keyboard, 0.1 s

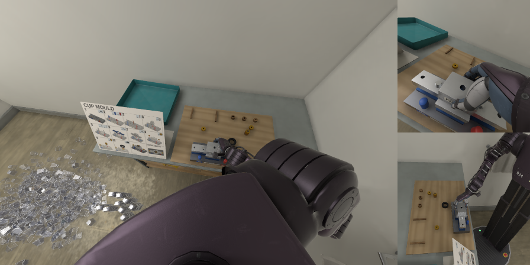R 80 645 252, -41 91 5, 14 1 99, 49, tips 11 8 105, 17 69 105, 2 70 106, -11 70 102, -24 69 92. Base. Head -28 62. Camera 769, 0 88 47, 100 0 0

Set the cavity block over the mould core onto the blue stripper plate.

> f3 x15
